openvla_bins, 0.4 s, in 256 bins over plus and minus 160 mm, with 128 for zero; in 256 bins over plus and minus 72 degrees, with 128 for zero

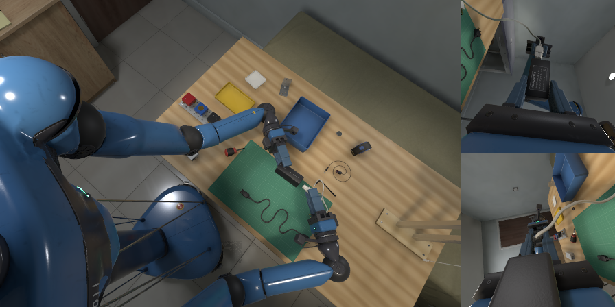R 266 132 779, -17 -90 41, 0 42 91, 21. L 187 42 811, 24 88 -40, 0 -41 -91, 44. Base. Camera 1014, 4 -29 -96

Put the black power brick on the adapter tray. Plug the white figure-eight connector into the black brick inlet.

121 125 130 129 128 126 32 128 128 128 128 128 128 90 128 128 128
